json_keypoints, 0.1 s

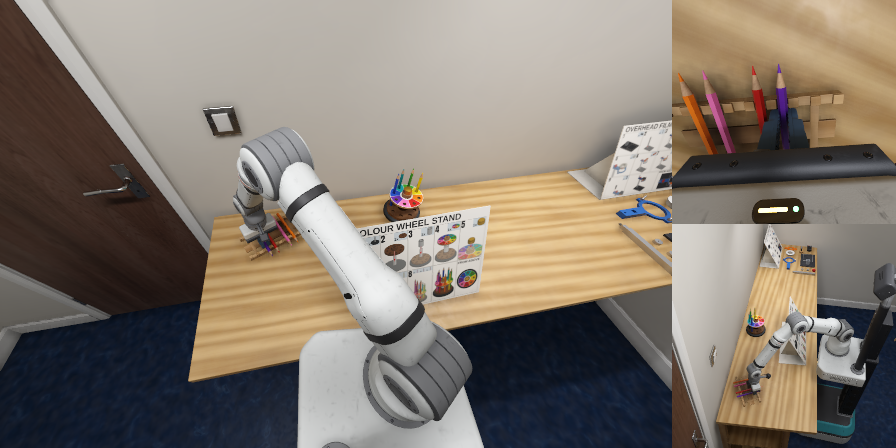R 527 370 24, 0 0 -100, -51 86 0, 10. Base. Camera -1 145 784, 62 -4 -78, -7 -100 0
{"arm": {"points": [527.6, 370.1, 144.2, 535.0, 357.3, 24.2, 519.6, 383.0, 24.2]}, "base": [0.0, 0.0, 0.000]}

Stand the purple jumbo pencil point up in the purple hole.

{"arm": {"points": [527.6, 370.1, 149.5, 532.6, 361.6, 29.5, 522.3, 378.7, 29.6]}, "base": [0.1, 0.0, 0.000]}
